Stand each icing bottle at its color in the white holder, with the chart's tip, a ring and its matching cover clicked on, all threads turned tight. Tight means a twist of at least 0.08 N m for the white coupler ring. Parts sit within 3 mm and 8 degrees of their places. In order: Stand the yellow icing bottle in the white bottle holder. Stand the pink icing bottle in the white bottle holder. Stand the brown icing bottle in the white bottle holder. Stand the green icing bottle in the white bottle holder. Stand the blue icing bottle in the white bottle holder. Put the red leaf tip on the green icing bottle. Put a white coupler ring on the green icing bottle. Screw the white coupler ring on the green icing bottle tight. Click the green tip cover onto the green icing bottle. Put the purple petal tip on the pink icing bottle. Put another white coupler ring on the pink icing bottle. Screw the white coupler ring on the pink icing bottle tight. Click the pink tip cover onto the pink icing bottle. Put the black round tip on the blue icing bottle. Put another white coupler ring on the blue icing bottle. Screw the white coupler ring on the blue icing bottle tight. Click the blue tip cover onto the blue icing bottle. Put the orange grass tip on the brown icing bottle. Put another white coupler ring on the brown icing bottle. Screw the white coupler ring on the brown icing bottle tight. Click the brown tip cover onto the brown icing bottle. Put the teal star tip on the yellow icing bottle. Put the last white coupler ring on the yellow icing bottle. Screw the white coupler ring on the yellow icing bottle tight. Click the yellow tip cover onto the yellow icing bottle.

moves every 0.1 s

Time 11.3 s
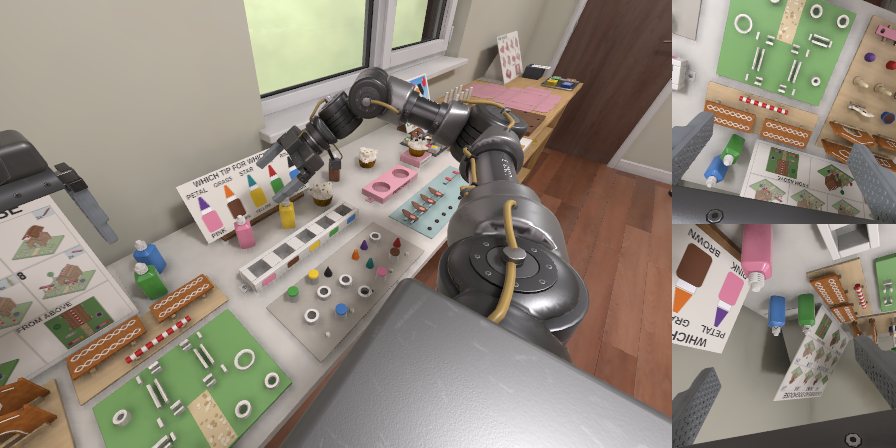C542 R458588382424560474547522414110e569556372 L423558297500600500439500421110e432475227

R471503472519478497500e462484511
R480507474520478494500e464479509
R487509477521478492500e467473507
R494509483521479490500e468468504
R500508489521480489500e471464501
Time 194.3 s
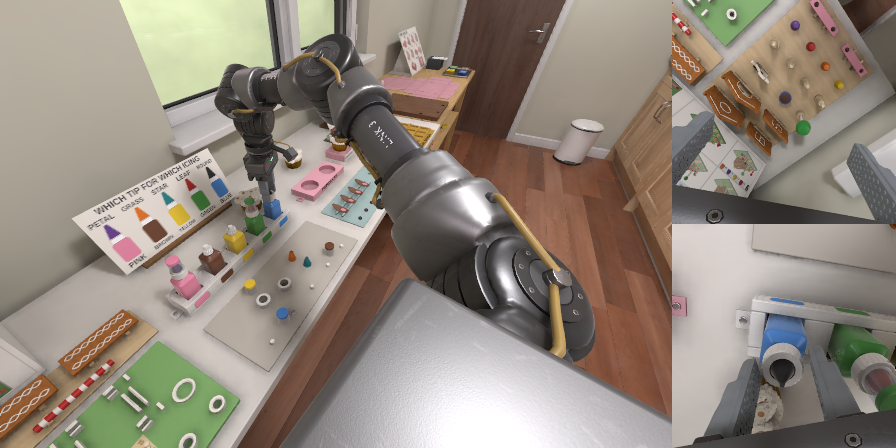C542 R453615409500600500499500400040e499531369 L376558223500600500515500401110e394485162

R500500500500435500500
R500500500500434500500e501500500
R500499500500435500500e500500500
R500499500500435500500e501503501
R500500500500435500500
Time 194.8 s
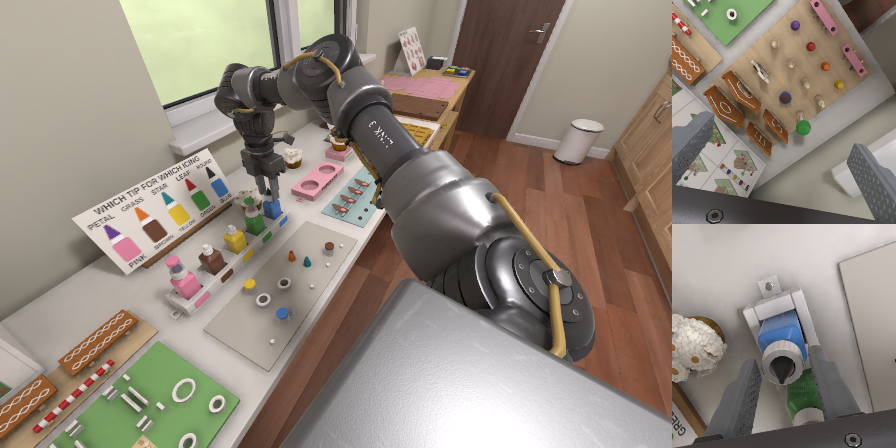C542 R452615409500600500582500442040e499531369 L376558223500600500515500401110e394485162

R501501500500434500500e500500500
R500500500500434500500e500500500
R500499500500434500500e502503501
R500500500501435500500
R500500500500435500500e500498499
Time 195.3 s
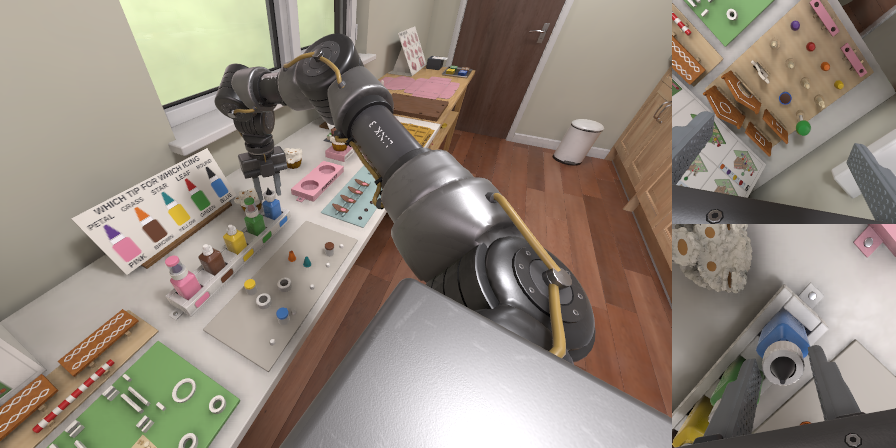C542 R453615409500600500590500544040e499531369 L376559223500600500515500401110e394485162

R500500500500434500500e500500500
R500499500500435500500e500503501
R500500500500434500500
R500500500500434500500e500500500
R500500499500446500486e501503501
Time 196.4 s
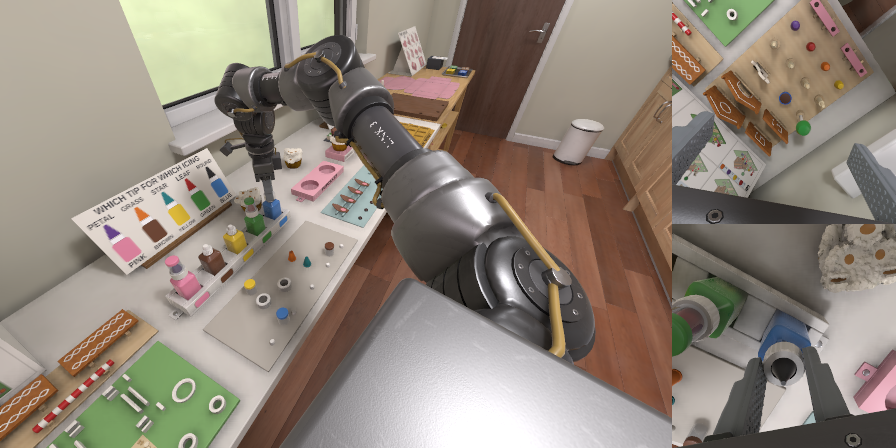C542 R453615409500600500477500597031e499532369 L376558223500600500515500401110e394485162

R500500500500536500500
R500500500500555500500
R499500500500564500500
R500500500500565500500e499506501
R500500499500566500500e500500500
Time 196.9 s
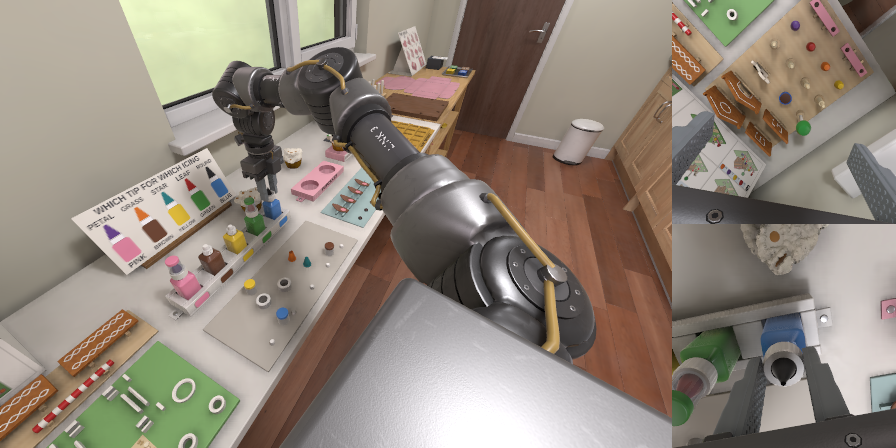C542 R453615409500600500555500584031e499536370 L376558223500600500515500401110e394485162

R500500499500566500500e502498500
R500500499500566500500e501500500
R500500500500566500500e501501500
R500500500500566500500e499498499
R500500500500566500500
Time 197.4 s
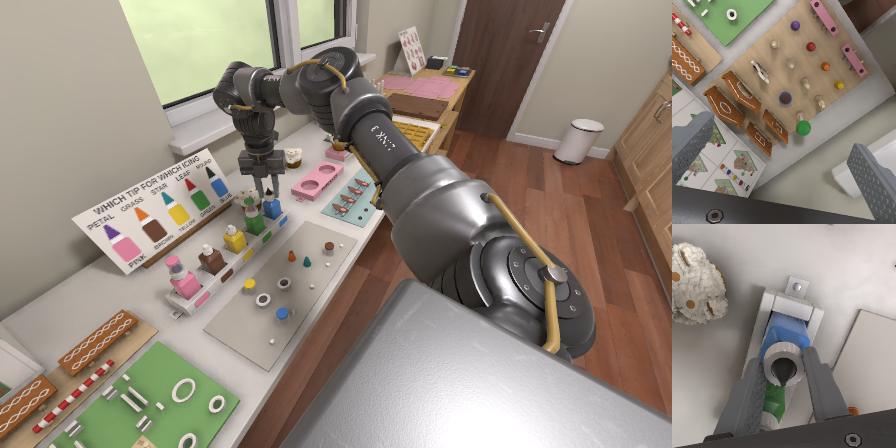C542 R453616409500600500600500492031e499535370 L376558223500600500515500401110e394485162

R500500499500566500500e499501500
R501500499499566500500e500501500
R501500499499566500500e500497499
R501500499499565500500
R500500499500566500500e499500500
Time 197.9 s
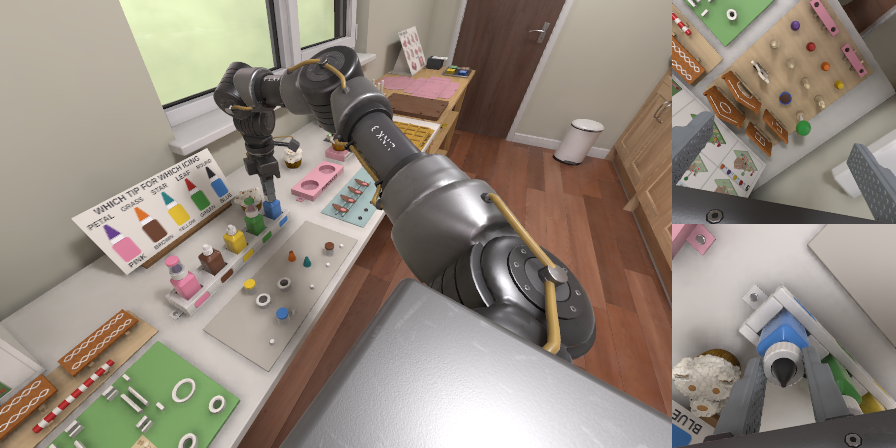C542 R452616409500600500540500408031e499535370 L376558223500600500515500401110e394485162

R500500500500566500500e498499499
R500500500500566500500e499498499
R500500499499566500500e499500499
R500500499499566500500
R500500499499565500500e501502500
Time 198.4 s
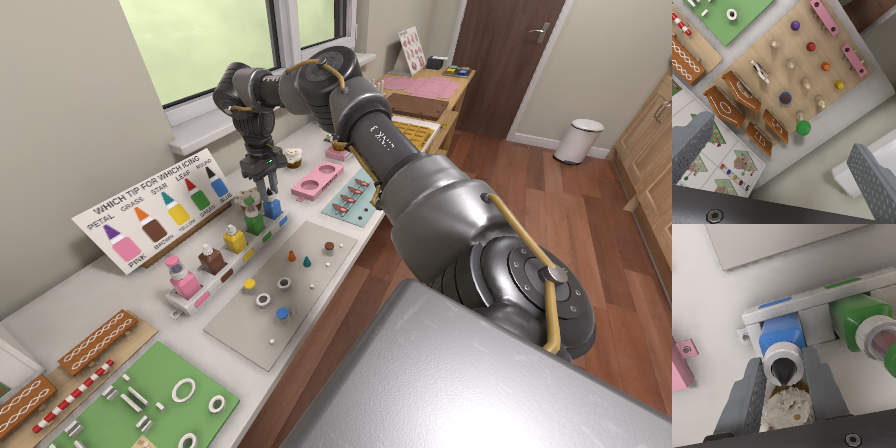C542 R453616409500600500439501421031e499535369 L376558223500600500515500401110e394485162

R500500499500566501500
R500499499500552501500
R500499499500530500500e500501500
R500500500499510500500
hold
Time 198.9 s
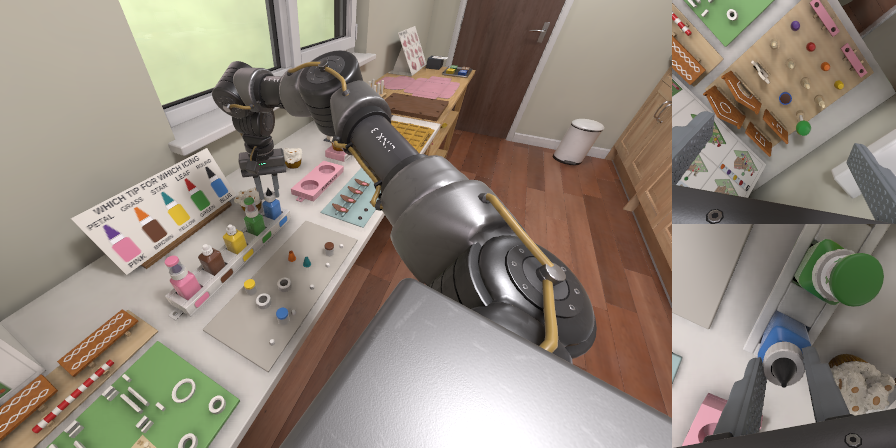C542 R453616408500600500402500478031e499536370 L376558223500600500515500401110e394485162

hold
R500499499500500500510
R500499500500500500509
hold
R500500500
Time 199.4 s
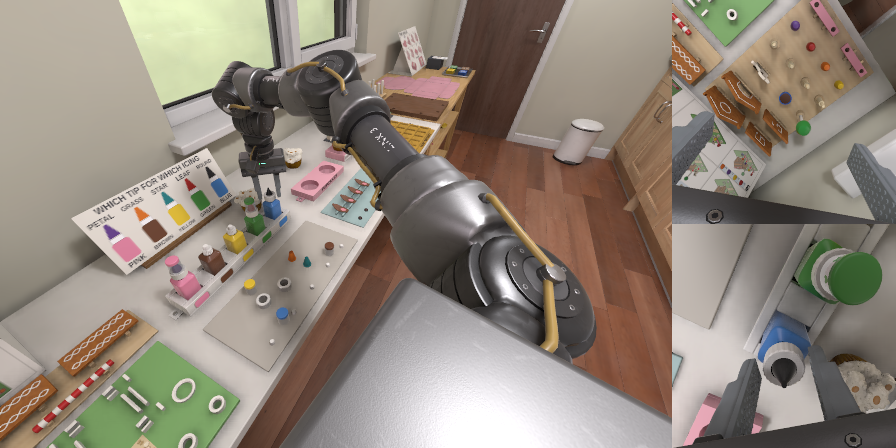C542 R453616409500600500402500479040e498536370 L376558223500600500515500401110e394485162

R500500499500496501500
R500500500500476501500
R500500500500453500500
R500500500500438499500
R500500499500434500500
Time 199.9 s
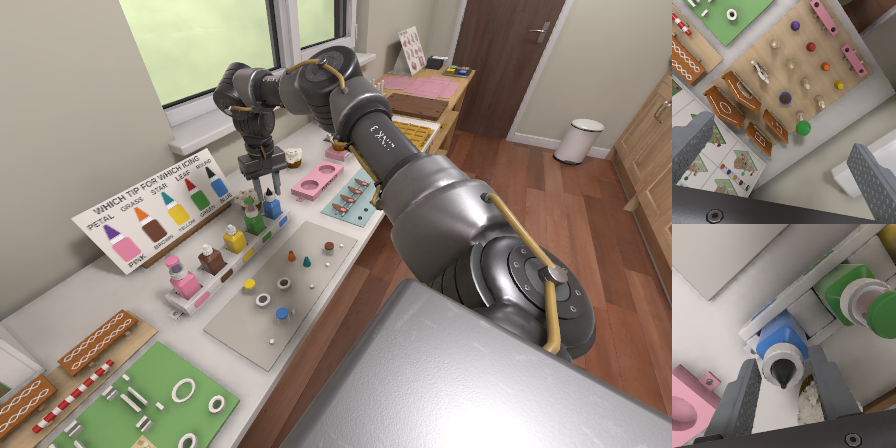C542 R452616409500600500424500435040e499535369 L376558223500600500515500401110e394485162

R500499500500433500500
R501500500500433500500
R500500500500433500500e499495498
R500500500500434500500e500499500
R500500500500434500500e500500500
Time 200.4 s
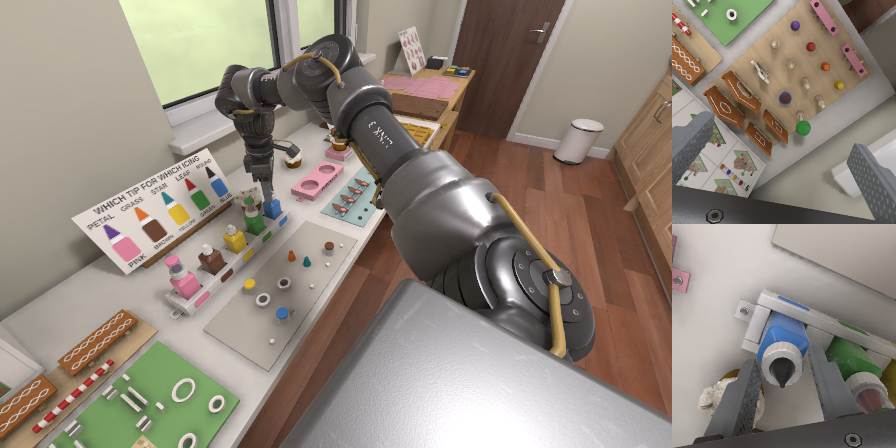C542 R452616409500600500523500403040e499532369 L376558223500600500515500401110e394485162

R501500500500434500500e501502501
R500500500500434500500
R500500500501434500500e500499500
R500499500501433500500e500499500
R500499500500434500500e501503501
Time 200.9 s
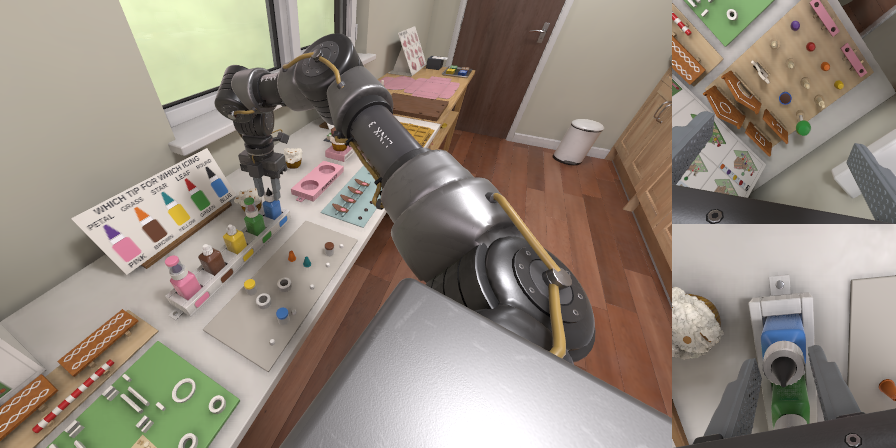C542 R452616409500600500597500475040e499531369 L376558223500600500515500401110e394485162

R500500500500434500500
R500501500500434500500e500499500
R500500500500433500500e500500500
R500499500500433500500e500501500
R500500500500434500500e500500500
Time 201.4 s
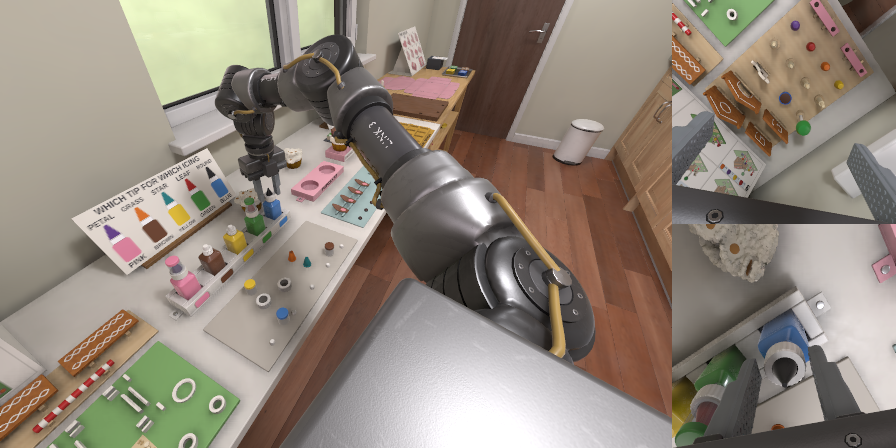C542 R452616409500600500568500574040e499532369 L376559223500600500515500401110e394485162

R500500500500433500500e500500500
R500500500500433500500e500501500
R501500500500434500500e500500500
R501500500500433500500e501500500
R500499500500438500485
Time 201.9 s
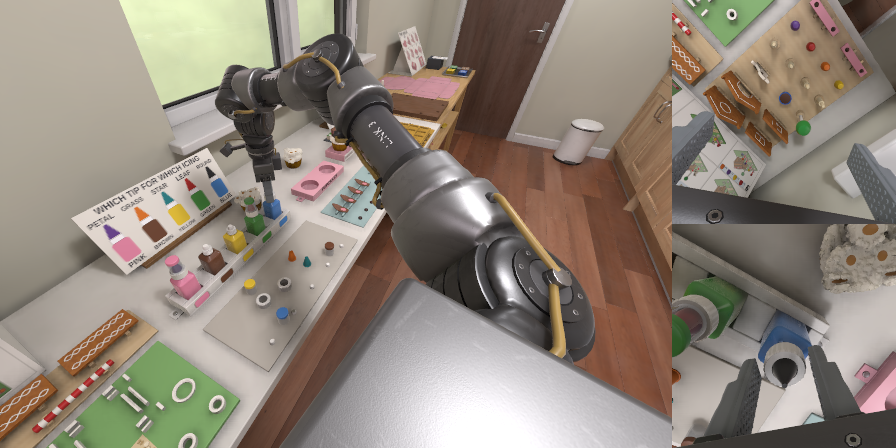C542 R453616409500600500466500594040e499531369 L376558223500600500515500401110e394485162

R500500500500458500500
R499499499500480500500
hold
R500499500
hold
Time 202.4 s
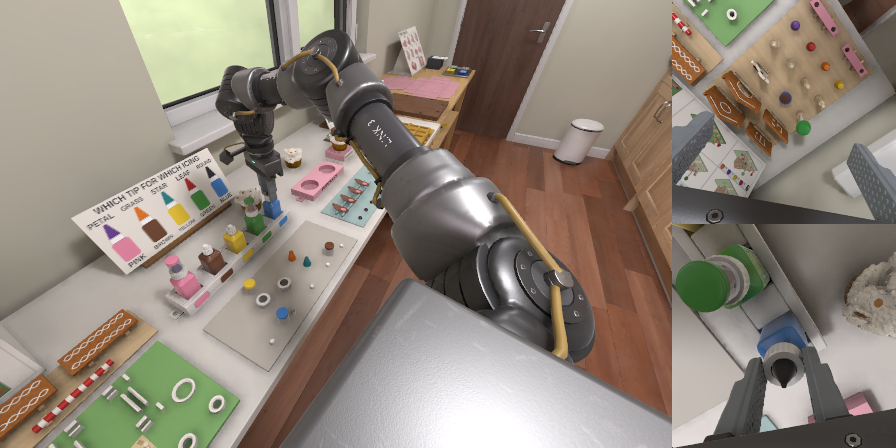C542 R453616409500600500433500575031e499530368 L376558223500600500515500401110e394485162

R500499500500505500500
R500500500500525500500
R500500500500548500500
R500500499500563500500
R500500499500567500500
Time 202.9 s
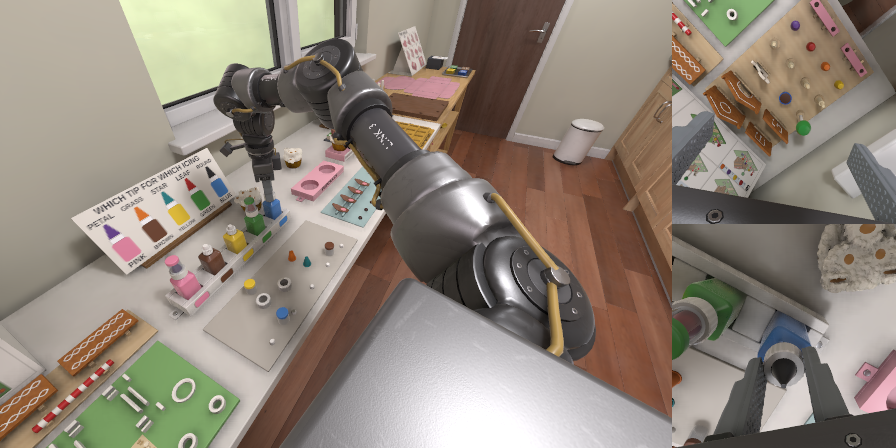C542 R452616409500600500489500599031e499533369 L376558223500600500515500401110e394485162

R500500499500567500500
R500500499500567500500e501504501
R500500499500567500500
R500500499500567500500e501499500
R500500499500567501500e501499501
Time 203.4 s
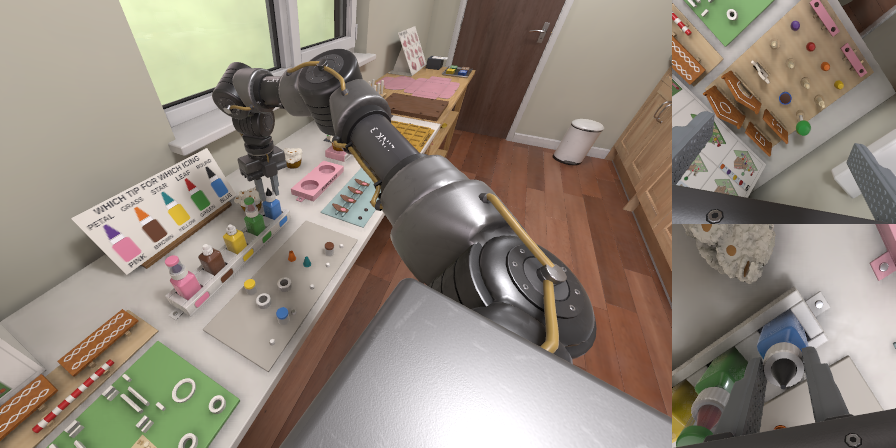C542 R452616409500600501583499556031e499536370 L376558223500600500515500401110e394485162

R500500500500568501500e501497500
R500500500500568501500
R500500500499568500500e498501499
R500500499499568500500e499498499
R500500499500567500500
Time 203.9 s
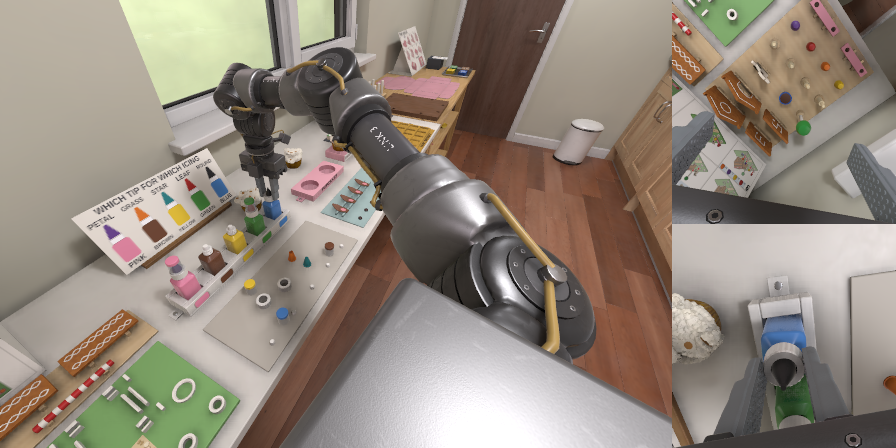C542 R452616409500600500587500450031e499536370 L376558223500600500515500401110e394485162

R500500499500567500500e500500500
R501500500500568500500e500500500
R501500500499568500500e498499499
R501500499499566500500e500501500
R501500499499557500500e501500500
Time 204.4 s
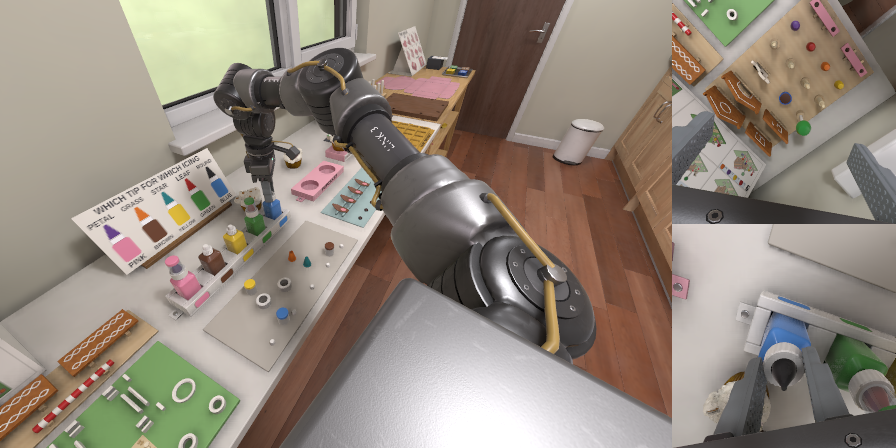C542 R453616409500600500497500400031e499536370 L376558223500600500515500401110e394485162

R500499499500547500500
R500499499500541500500e499500500
R500499499500539500500
R500499499500539500500e500498499
R500499499500537500500
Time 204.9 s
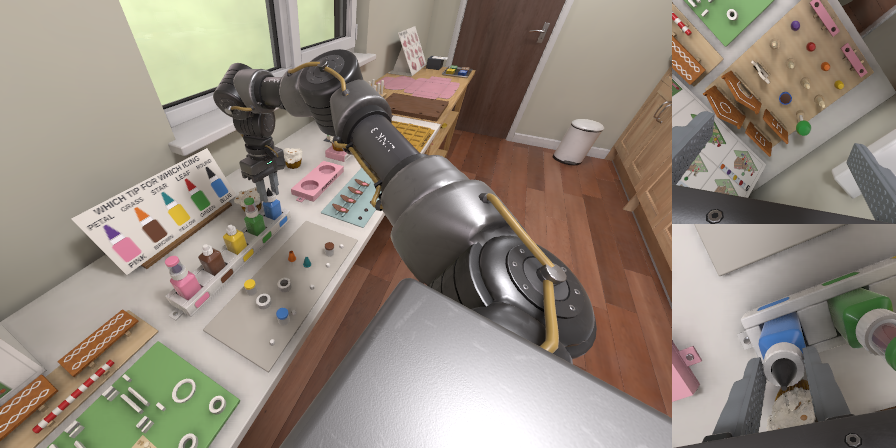C542 R453616409500600500436500423032e499536370 L376558223500600500515500401110e394485162

R500499499500525500500
Re501498500
hold
hold
hold
R500500499500499500500
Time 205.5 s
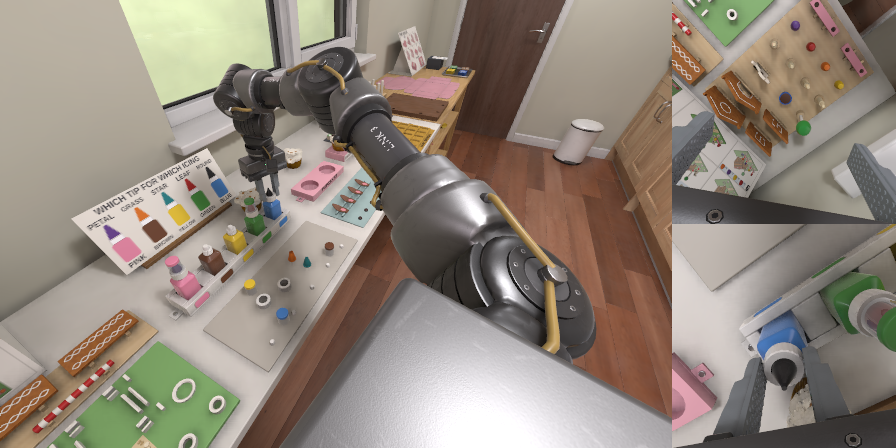C542 R453616409500600501425501434031e499535370 L376559223500600500515500401110e394485162

R500500499500497500500
R500500499499496500500
R500500499499496500510
hold
hold
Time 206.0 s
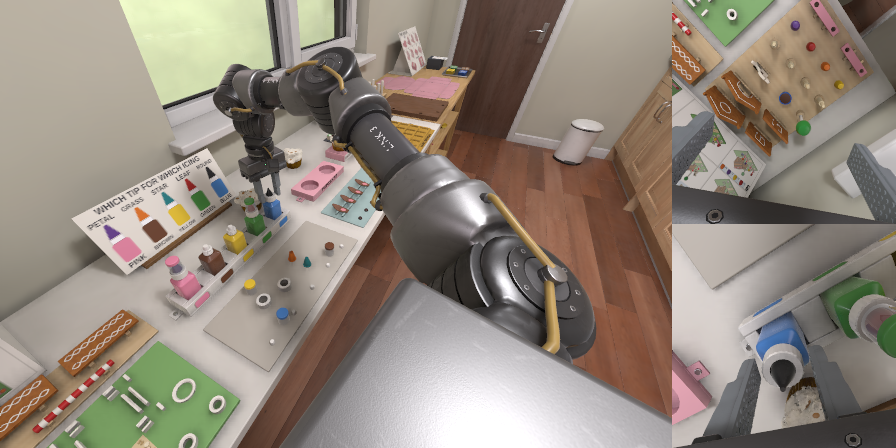C542 R453617408500600500428500430041e499535370 L376559223500600500515500401110e394485162

R500499500500499501500
R500498500
R500489501
R500478500500499500500
R500462499500495500500e497475492
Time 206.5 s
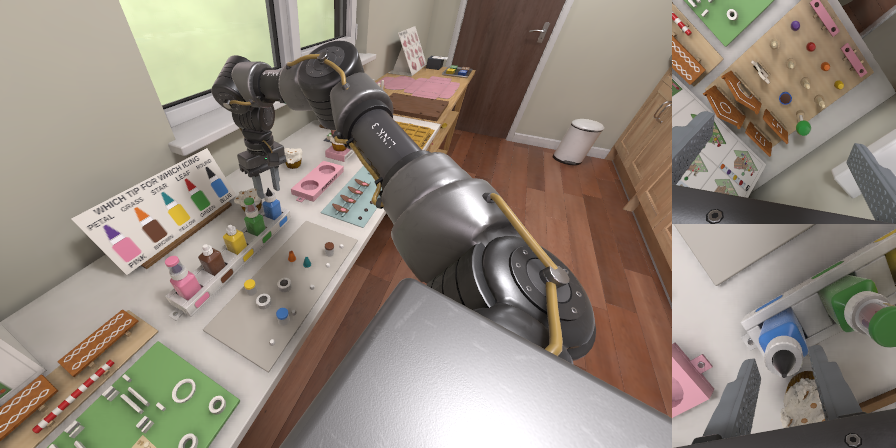C542 R453611409500600500430500429041e499533369 L376559223500600500515500401110e394485162

R501453494500488500493e500464489
R504456479500477500500
R509469462500468499500
R513492448500466499500
R515511441500468500500
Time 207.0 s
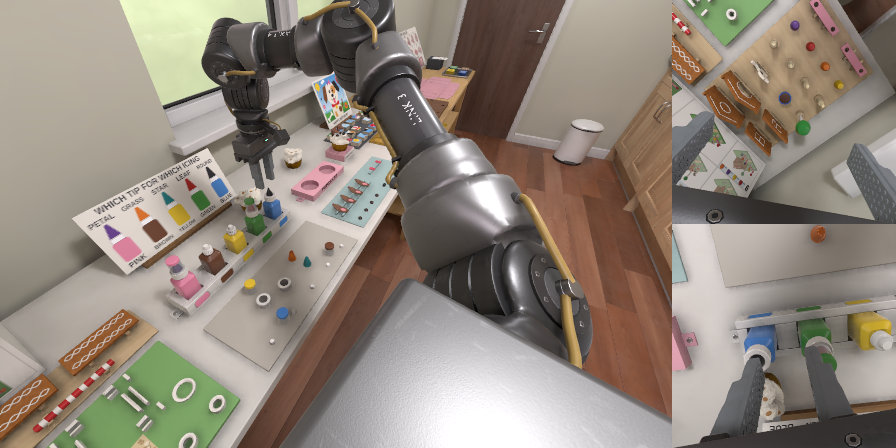C542 R456597394500600501465501406034e508518368 L376558223500600500515500401110e394485162

R515523436499470500500e535500509
R514526435499471500500
R513526435499472500500
R513526434499472500500
R514526434499472500500
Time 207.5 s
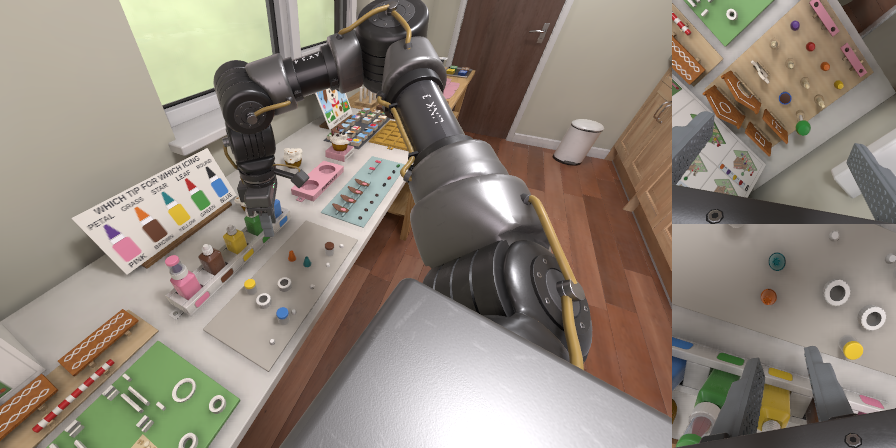C542 R462609364500600501511501401034e520520371 L376558223500600500515500401110e394485162

R514526435499472500500e492505501
R514527435499471500500e483505499
R514526436499472500500
R513524441499474500500
R511521450499478500500
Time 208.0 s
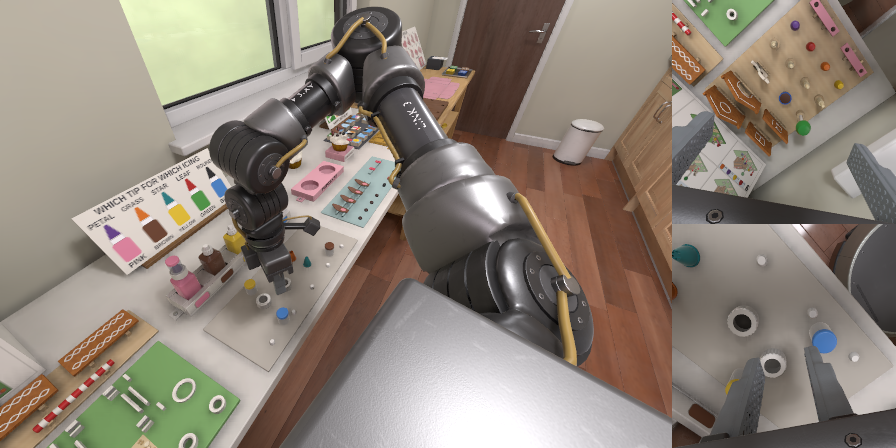C542 R469621335500600500553501415034e511523370 L376559223500600500515500401110e394485162

R507517465500484500500
R505514478500489500500
R502509490500494500500
R501504496
hold
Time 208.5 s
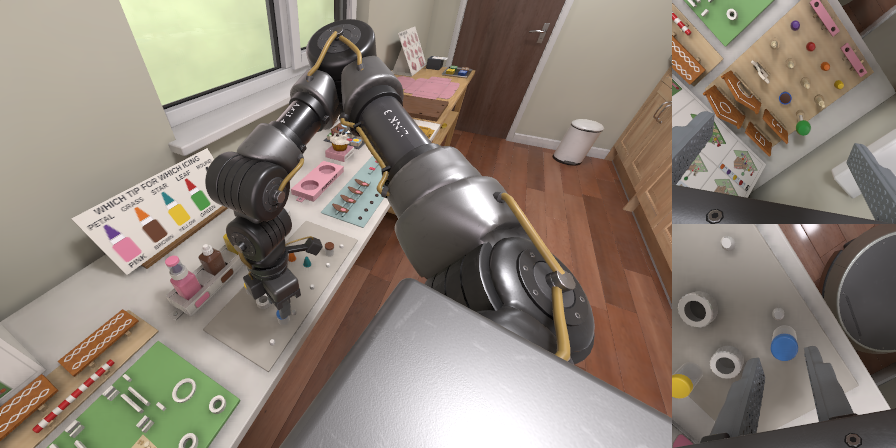C542 R470626327500600501564501423034e503527369 L376559223500600500515500401110e394485162

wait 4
R500500501
hold
hold
hold
R501506500
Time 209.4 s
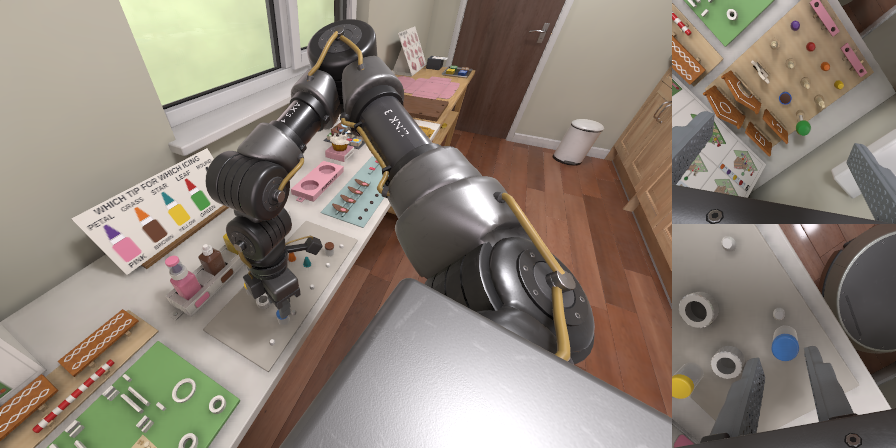C542 R470626327500600500564501423034e503527369 L376558223500600500515500401110e394485162

R502513500
R502519500
R501521500
R500519500e494513502
R501515500
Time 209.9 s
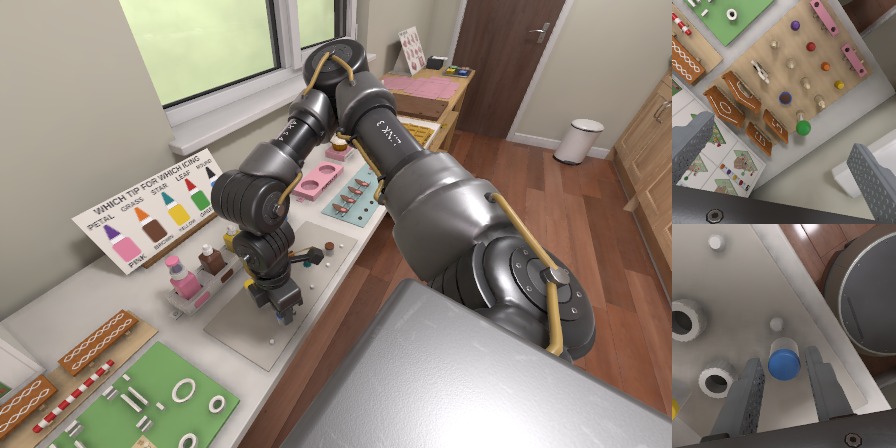C542 R471634327500600500564500423034e501533370 L376559223500600500515500401110e394485162

R500508500
hold
hold
R500500500499500500480
hold
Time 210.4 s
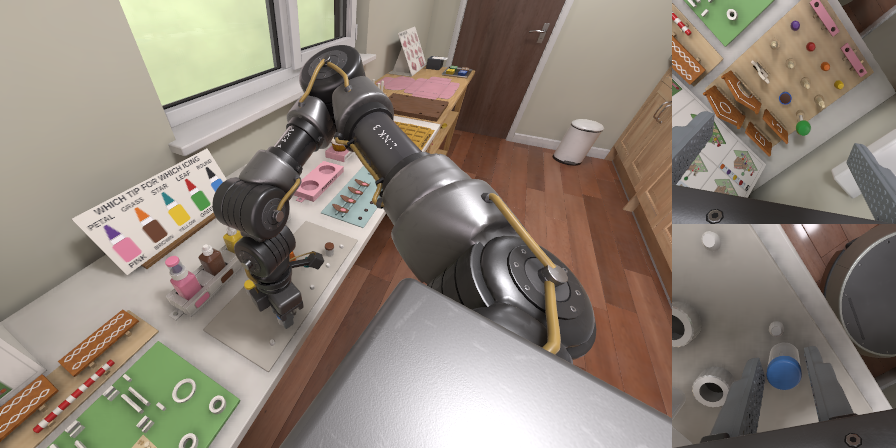C542 R471636327500600500564500423032e500535370 L376559223500600500515500401110e394485162

hold
hold
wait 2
R500490500
R500479504
R496470518
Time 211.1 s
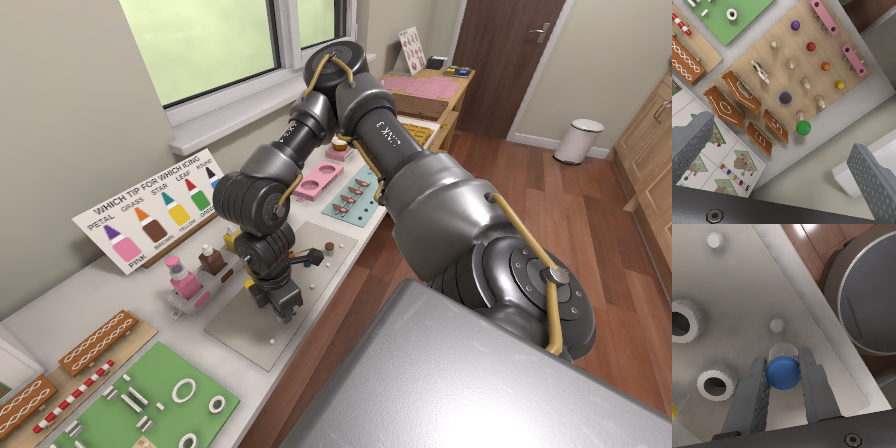C542 R471633327500600500564500423024e502532370 L376559223500600500515500401110e394485162

R493469535
R488471551
R486475560e533486504
R486477563
R485476564501500500500
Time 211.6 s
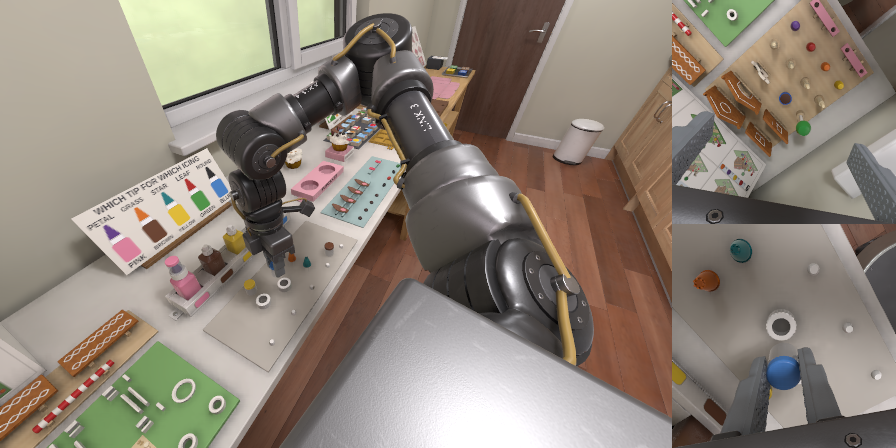C542 R466619350500600499564499423024e517524372 L376558223500600500515500401110e393485162

R485476563
R485477564
R486477564e492490495
R485477564e485490493
R485477564e476491491
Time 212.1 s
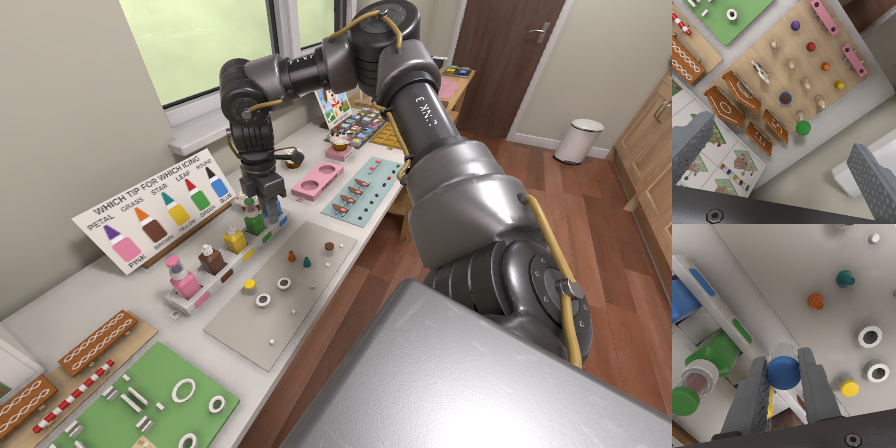C542 R460609377500600499564499423024e517521370 L376558223500600500515500401110e394485162

R485478562e468494489
R486479560
R487484555
R491498539
R494510522
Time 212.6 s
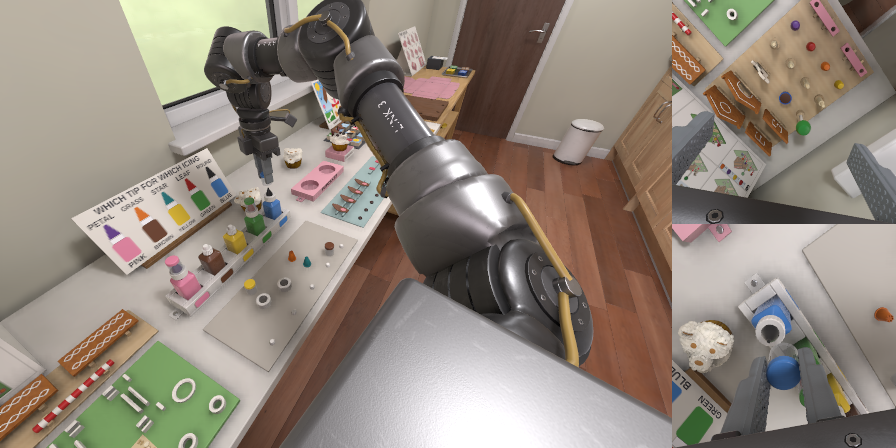C542 R453600405499600499564500423024e500521365 L376558223500600500515500401110e394485162

R498513509
hold
hold
hold
hold
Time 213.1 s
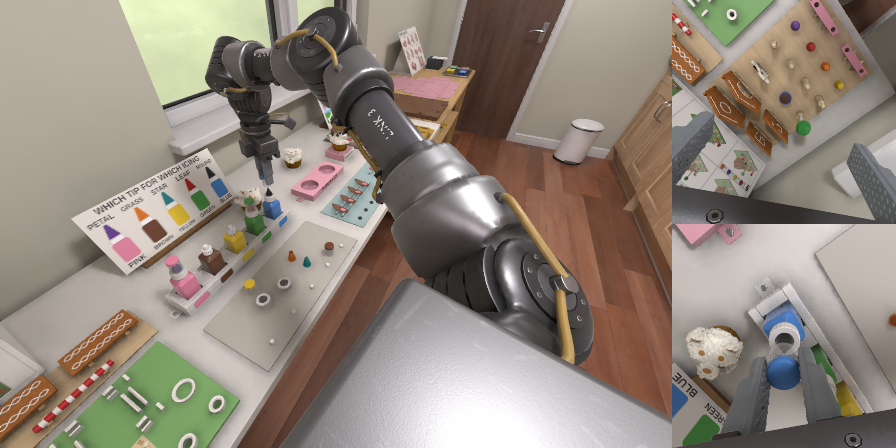C542 R452603409500600500564500423024e498524366 L376558223500600500515500401110e394485162

hold
R500506500
R500512499
R500517499
R500517500
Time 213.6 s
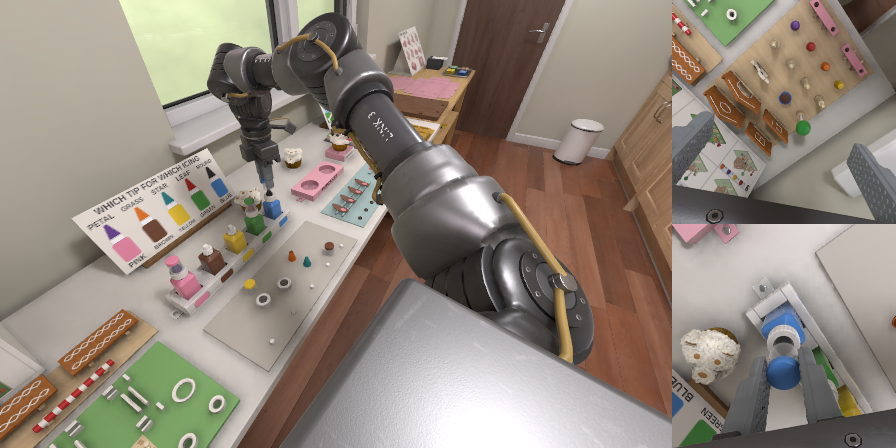C542 R452607409500600500564500423024e498526366 L376558223500600500515500401110e394485162

R500514500
R500511500
R500509500
R500509500e500509503
R500511500e499510503
